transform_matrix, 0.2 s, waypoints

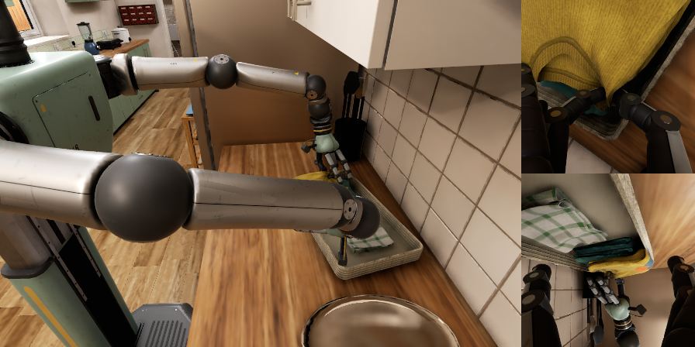R 722 -33 1013, 8 71 -70, -99 11 0, 126, tips 0 -75 145, 23 102 129, 0 74 147, -23 103 129. L 756 243 978, 15 -25 -96, -49 82 -29, 1, tips 0 11 144, 23 -86 142, 0 -8 145, -23 -78 145. Base. Camera 547 -572 1524, -3 84 -55, 100 0 -4
right matrix: -0.079 -0.994 0.078 0.722 -0.699 0.111 0.707 -0.033 -0.711 0.002 -0.703 1.013; gripper: 0.126; thumb: 0.000 -0.075 0.145; index: 0.023 0.102 0.129; middle: 0.000 0.074 0.147; ring: -0.023 0.103 0.129
left matrix: -0.857 -0.494 0.147 0.756 -0.515 0.818 -0.255 0.243 0.005 -0.294 -0.956 0.978; gripper: 0.001; thumb: 0.000 0.011 0.144; index: 0.023 -0.086 0.142; middle: 0.000 -0.008 0.145; ring: -0.023 -0.078 0.145
base: 0.000 0.000 0.000

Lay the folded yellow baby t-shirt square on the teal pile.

right matrix: -0.079 -0.994 0.078 0.722 -0.699 0.111 0.706 -0.033 -0.711 0.002 -0.704 1.013; middle: 0.000 0.073 0.146
left gripper: 0.000; thumb: 0.000 0.001 0.139; index: 0.023 -0.089 0.140; middle: 0.000 0.008 0.138
